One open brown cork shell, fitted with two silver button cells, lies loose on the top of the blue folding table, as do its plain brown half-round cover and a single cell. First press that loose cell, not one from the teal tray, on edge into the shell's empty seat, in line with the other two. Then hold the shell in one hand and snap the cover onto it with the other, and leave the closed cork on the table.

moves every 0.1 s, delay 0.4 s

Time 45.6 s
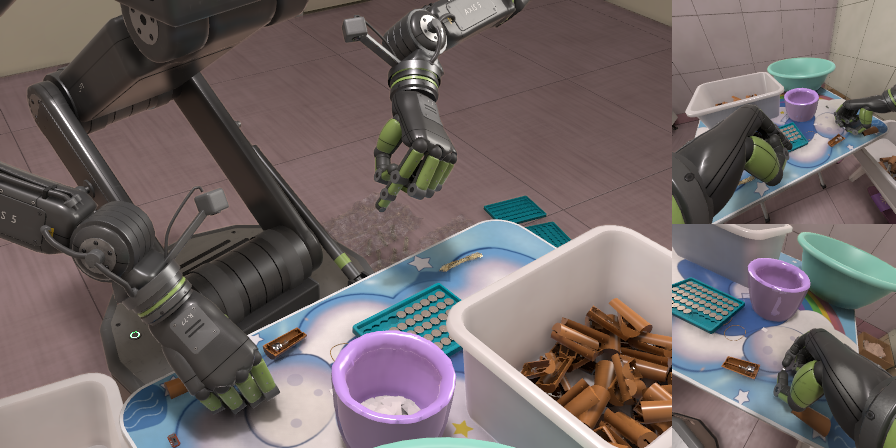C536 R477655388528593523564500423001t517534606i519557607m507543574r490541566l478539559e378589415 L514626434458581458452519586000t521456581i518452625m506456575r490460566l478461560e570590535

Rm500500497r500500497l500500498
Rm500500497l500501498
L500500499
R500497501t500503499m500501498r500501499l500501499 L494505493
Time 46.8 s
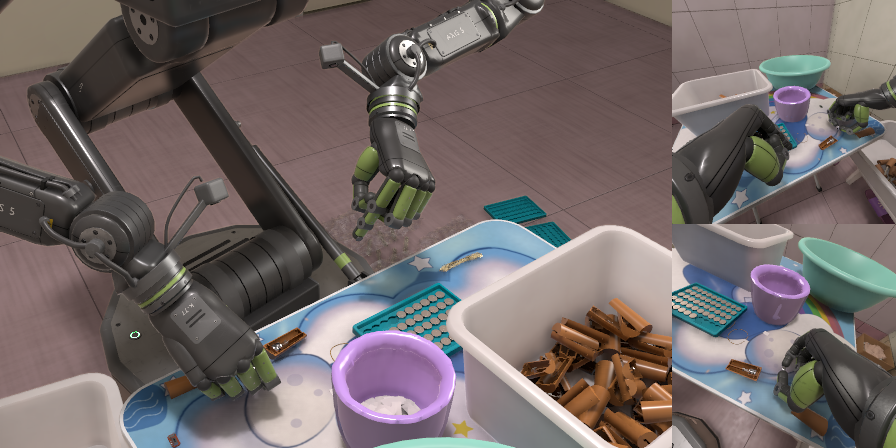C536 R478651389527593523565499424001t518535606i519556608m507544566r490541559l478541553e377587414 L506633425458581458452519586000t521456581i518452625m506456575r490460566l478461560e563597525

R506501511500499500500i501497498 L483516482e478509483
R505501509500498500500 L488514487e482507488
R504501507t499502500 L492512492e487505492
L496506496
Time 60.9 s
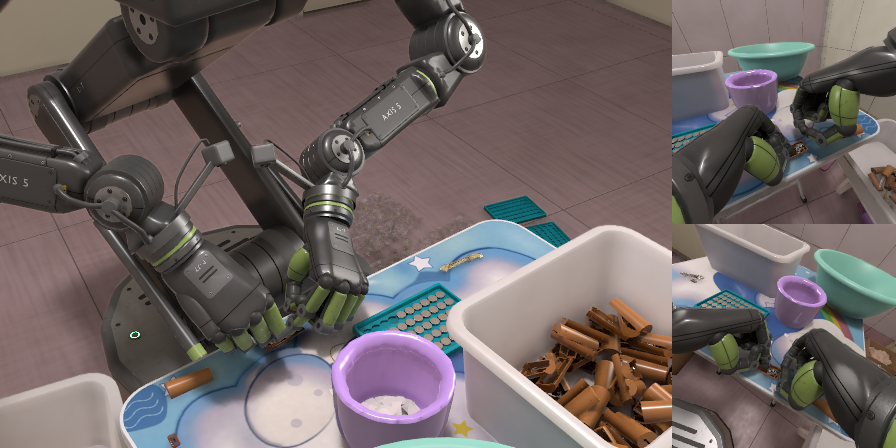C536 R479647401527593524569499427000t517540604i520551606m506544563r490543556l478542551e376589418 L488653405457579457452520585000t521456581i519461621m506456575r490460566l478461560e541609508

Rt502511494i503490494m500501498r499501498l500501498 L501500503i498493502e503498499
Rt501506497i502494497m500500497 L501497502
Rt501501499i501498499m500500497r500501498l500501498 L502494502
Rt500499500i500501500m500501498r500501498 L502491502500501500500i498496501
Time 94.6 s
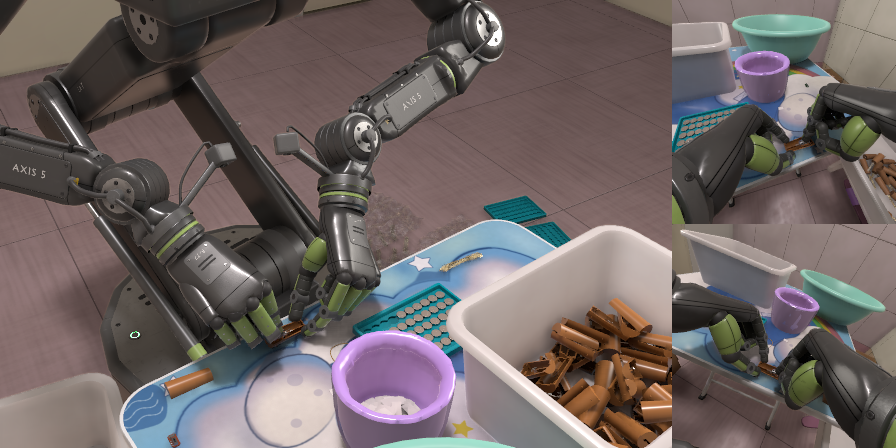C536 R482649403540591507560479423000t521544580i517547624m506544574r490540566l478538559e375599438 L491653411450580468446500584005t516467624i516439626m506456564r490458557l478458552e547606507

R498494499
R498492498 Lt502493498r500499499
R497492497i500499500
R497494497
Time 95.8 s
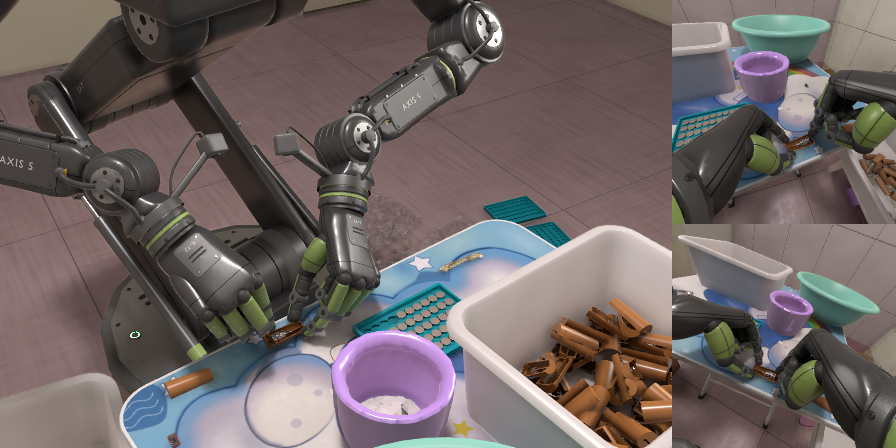C536 R480645402540591507560480423000t521544580i517547624m506544574r490540566l478538559e373596436 L491653411450580468447500585005t517467624i516439626m506456564r490457557l478458552e547606507

R472499477508504502500 Lt500496499i501504499l501501502
R475501481506503502500 Lm500500502r500500502
R480502485504503502500 Lm500500502
R486502489503502501500 Li500504499m500500502l500500501
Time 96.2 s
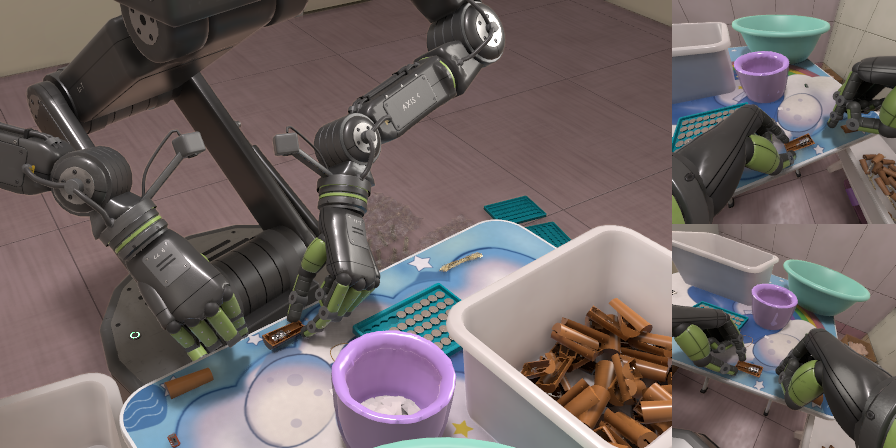C536 R471643396539591514555490417000t521544580i517547624m506544574r490540566l478538559e368588430 L491653410450580468447500585005t517468624i515439625m506456564r490458558l478459552e547606507

R493501494 Lr500501501
Lm500500501
hold
Lm500500501l501500501
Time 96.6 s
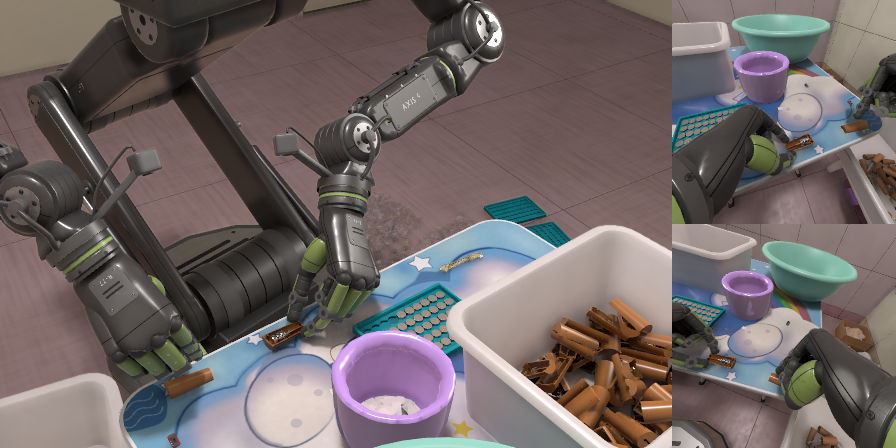C536 R462643389537591520551498414000t521544580i517547624m506544574r490540566l478538559e363574423 L491653411450580468447500585005t517468624i516439625m506456567r490458560l479460554e547606507

Lt499497499
Rt500501505i499510503
Rt498492529i498524505
Rt495468543i496544502
Rt495450535i499542499
Rt496453514i500535495l501501500
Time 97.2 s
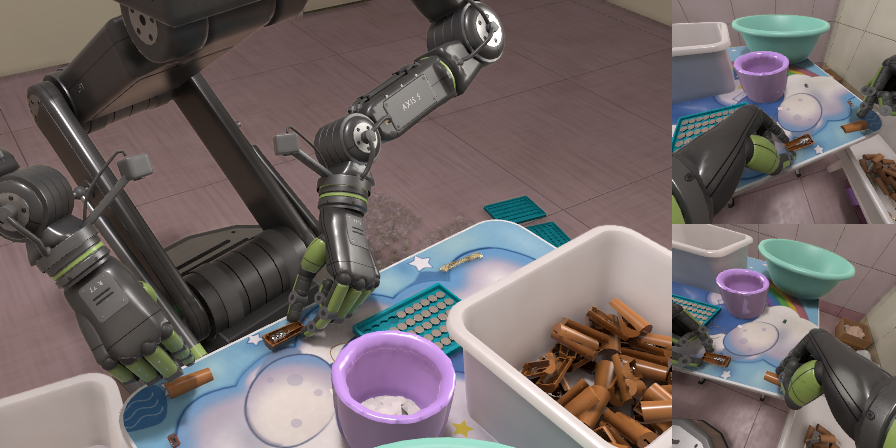C536 R460643388537590521551499414000t521544580i517547624m506544574r490540566l478538559e363572421 L490653411450580468447500585005t516468624i516439625m507456568r490459561l479460555e547606507

Rt499475500
Rt499489497
hold
hold
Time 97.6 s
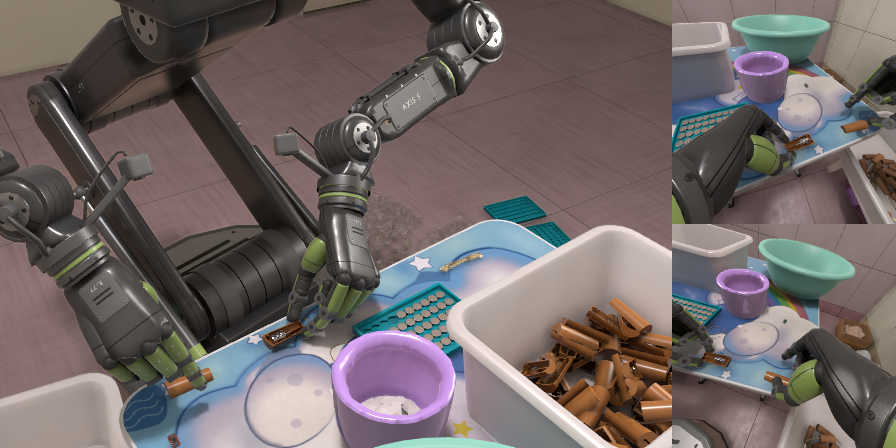C536 R460644388537590521551499414034t517516624i514587628m506544574r490540566l478538559e363572421 L490653411450580468447500585006t516468624i516439625m507456569r490459561l479460555e547606507

hold
R500502500t500508501i500495501
R500504500t500516500i500488501
R501506500t500516497i500488501
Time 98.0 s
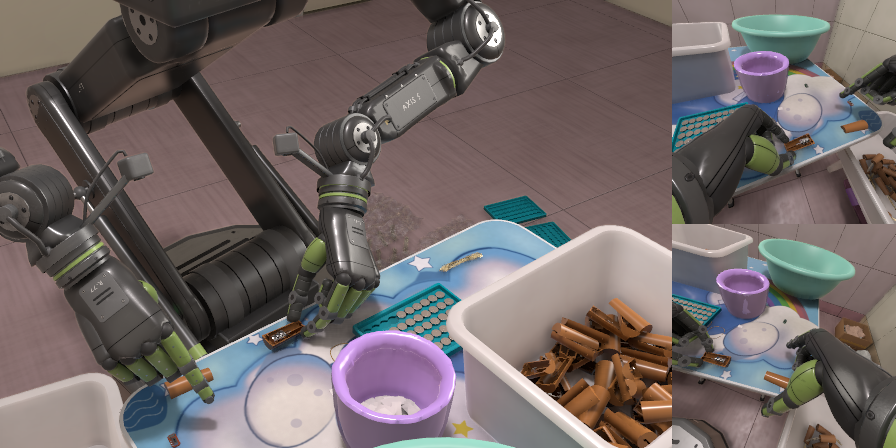C536 R460643388537590521551499414070t515489623i515604624m506544574r490540566l479539559e363572421 L490653411450580468447500585006t516468624i516439625m507456569r490459561l479460555e547606507

R501507501t500513490i500492498
R501507501t501513484i500491489
R501506500t501511487i501488483
R501506500t501513492i501490485
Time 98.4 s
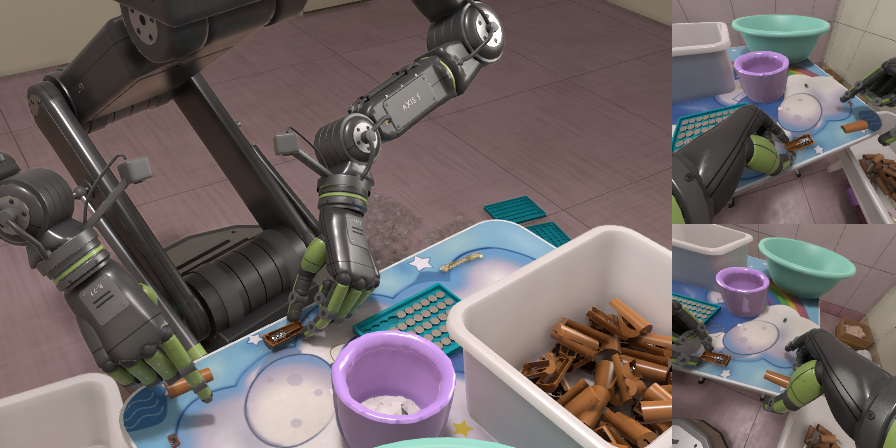C536 R460645388537590521551499414054t515500624i515594626m506544574r490540566l479539559e363573422 L490653411450580468447500585006t516468624i516439625m507456569r490459561l479460555e547606507

R501505500t501510497i501491492
R501505501t500505499i501490498
R501504501t500501500i501495500
R501503500t500499500i501495500
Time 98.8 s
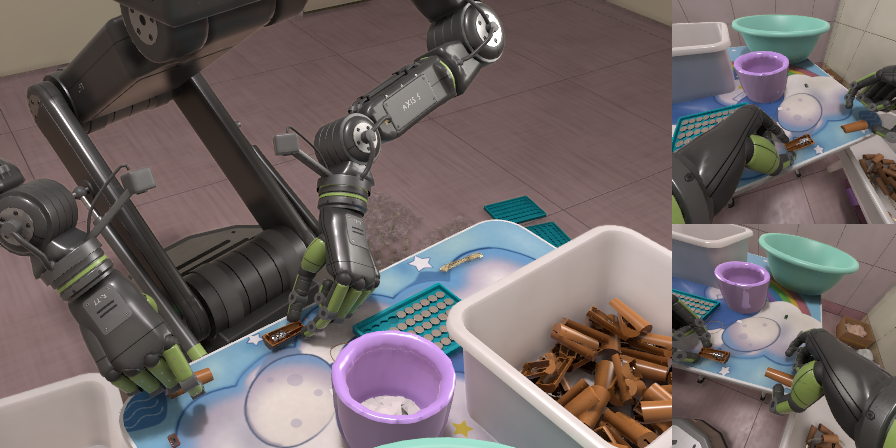C536 R460648388537590521551499414029t516517608i516579612m506544574r490540566l479539559e364575422 L490653411450580468447500585006t516468624i516439625m507456569r490459561l479460555e547606507

R500503500
Rt500503500
Rt500500499
Rt500505499i500495498m500500498r500501498l500500499
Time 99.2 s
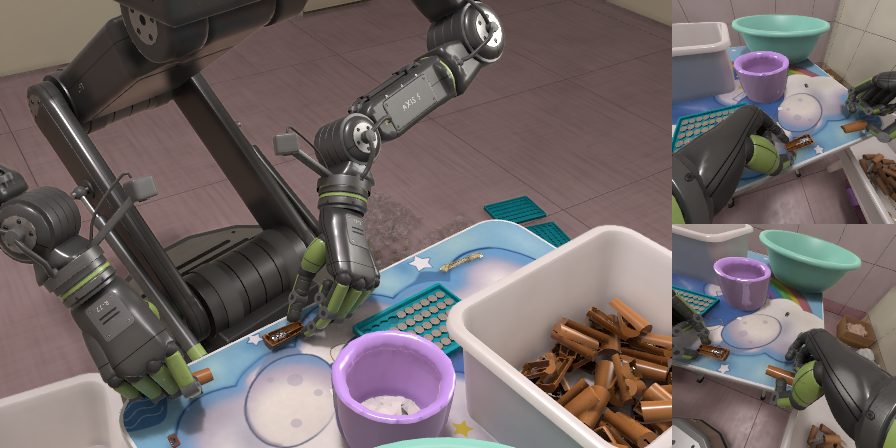C536 R460650388537590521551499414018t517524607i517570608m506544574r490540566l479539559e364577423 L490653411450580468447500585006t516468624i516439625m507456569r490459561l479460555e547606507

Rt500501499i500498499m500499500r500501500l501500500
R501500500t501505499i501495498m500500498r500500498l500500499
R501504500t501500501i500502501m500500501r500500501l500500501
R501508501
R501507500500501500500
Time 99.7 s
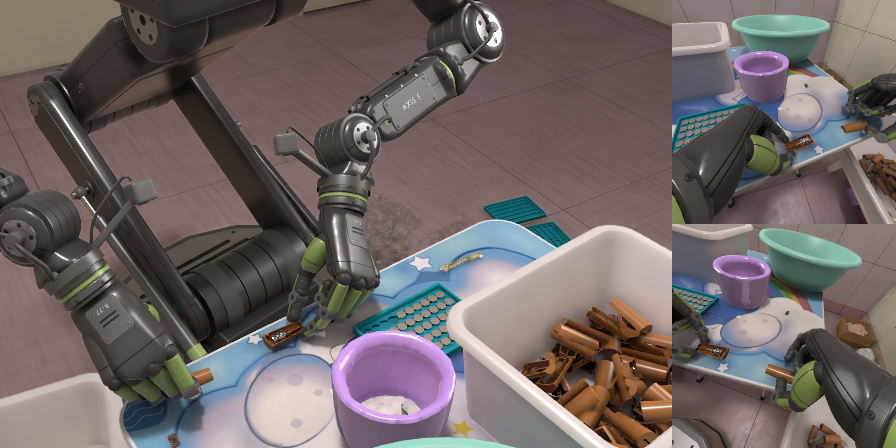C536 R460651388537590521551499414014t517525606i518566607m506544574r490540566l479539559e365578423 L490653411450580468447500585006t516468624i516439625m507456569r490459561l479460555e547606507

R501505500
hold
R501500500
hold
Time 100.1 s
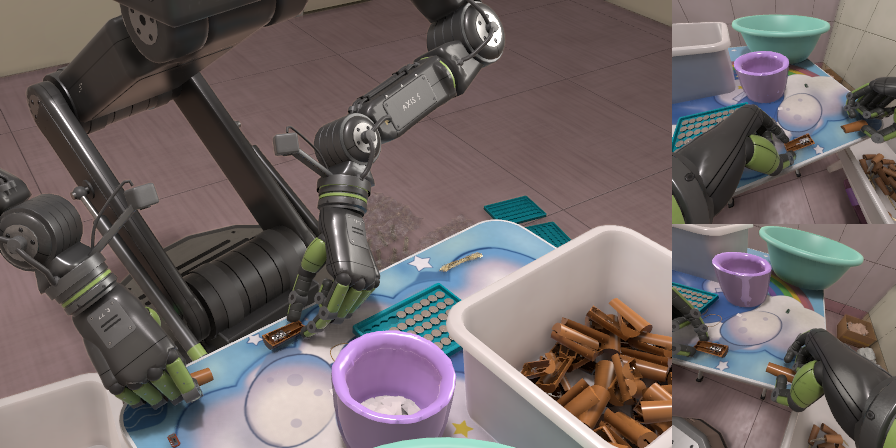C536 R460653388537590521551499414012t518527606i518566607m506543574r490540566l478539559e365579424 L490653411450580468447500585006t516468624i516439625m507456569r490459561l479460555e547606507

hold
R501500500t500505500i500495500
R501501499
Ri501495500
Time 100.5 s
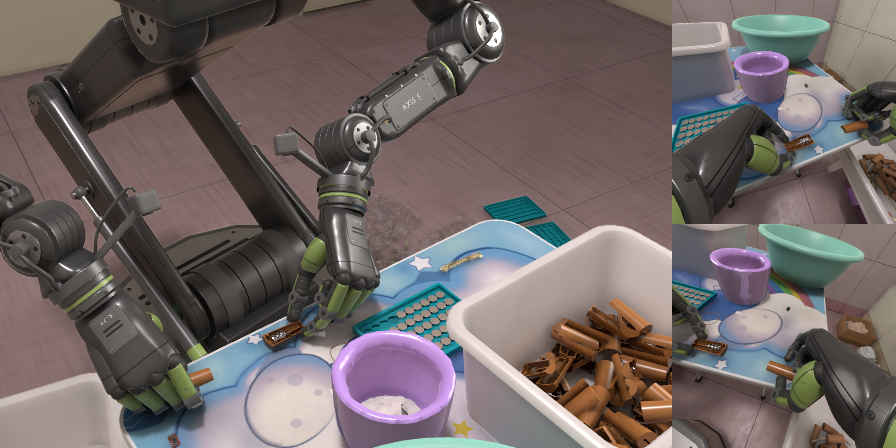C536 R460655388538590521550499414013t518527607i518567608m506543574r490540566l478539560e366580425 L490653411450580468447500585006t516468624i516439625m507456569r490459561l479460555e547606507

Ri501495500
Rt499497500i500499500
Rt499499499i500499499m500500499r500500498l501500498
Rm500500497r500500497
Rt500502499i500498499l500500497
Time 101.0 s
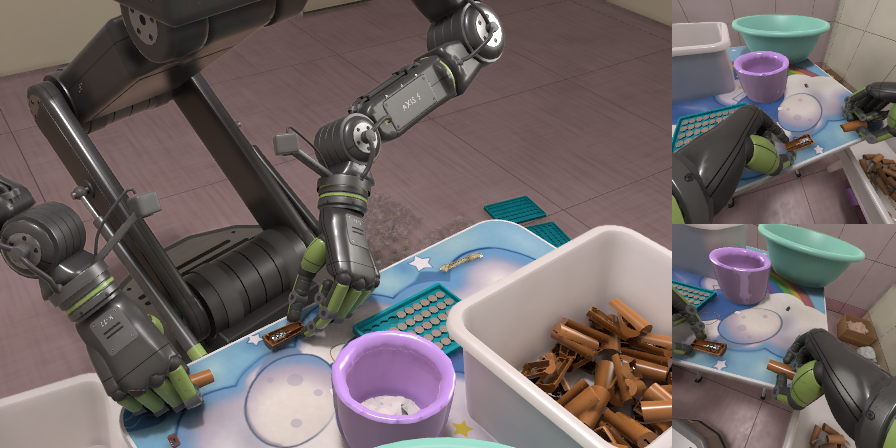C536 R460655387538590521550499414006t518531607i518562608m506543574r490540566l478539560e366581424 L490653411450580468447500585006t516468624i516439625m507456569r490459561l479460555e547606507

R501498500m500500497r500501498
R504493502500499501500r500501498
R508487505499497501500
R516485510499496501500
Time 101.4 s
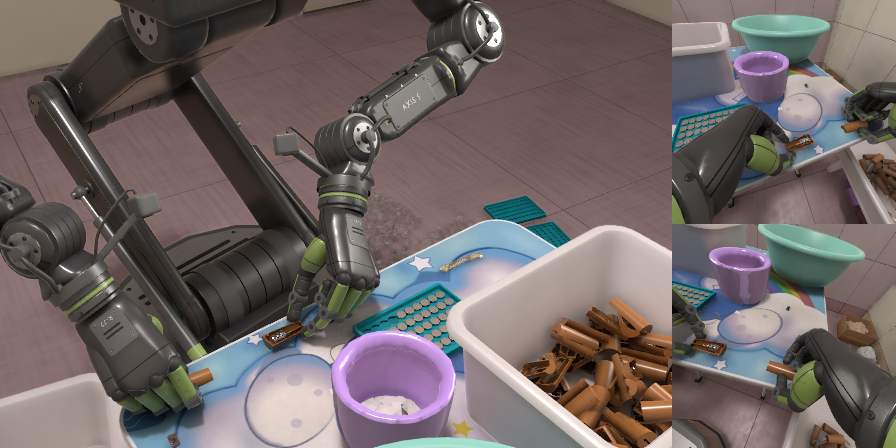C536 R460655387537590521550499414007t518530606i518561607m506543572r490540564l479539558e366581424 L490653411450580468447500585006t516468624i516439625m507456569r490459561l479460555e547606507

R524486516499496501500l501501499
R531489521499496501500e513520501
R535493524499496501500e518526502
R532497523499496501500e519527504
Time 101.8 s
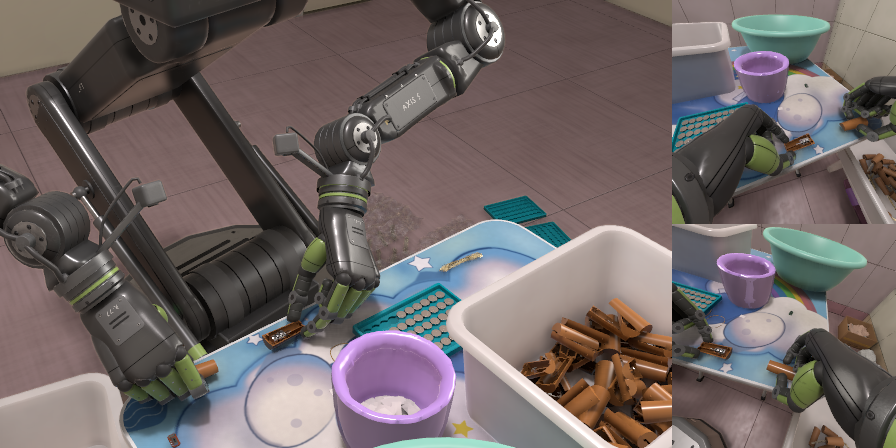C536 R463651389536591521553499415007t518530606i518561608m506543570r490541562l478539556e366580423 L490653411450580468447500585006t516468624i516439625m507456569r490459561l479460555e547606507

R527500519499497501500e518523505
R521501515499497501500e515518504
R515502511499497500500e511513503
R508502506
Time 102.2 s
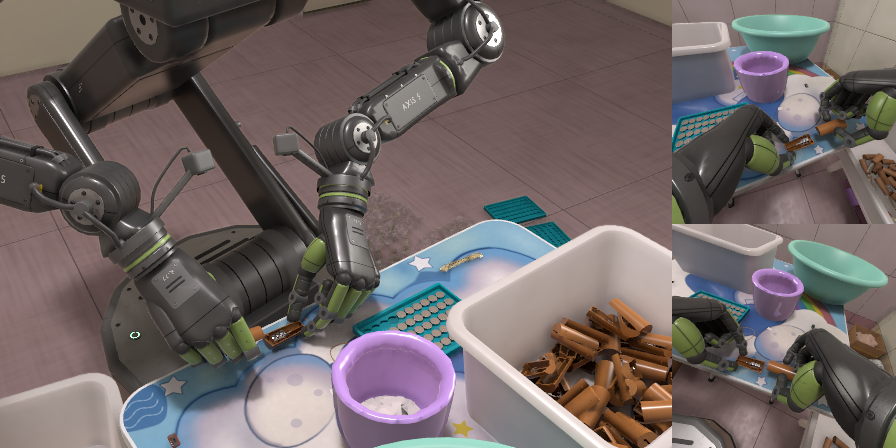C536 R475648398533592521558498418007t518530606i518561608m506543570r490541562l479540556e371588424 L490653411450580468447500585006t516468624i516439625m507456569r490459561l479460555e547606507

hold
hold
hold
hold
